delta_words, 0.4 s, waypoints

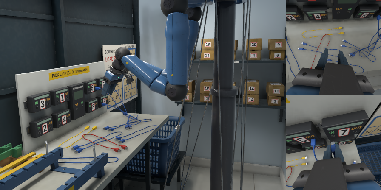R -234 272 1812, -69 68 24, 33 0 94, 15. L -190 251 1417, -41 87 28, 57 0 82, 34. Base. Camera 495, 0 19 98, 100 3 0

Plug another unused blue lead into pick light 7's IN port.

R left 15 up 1 away 9 close 15 L right 0 B500500500
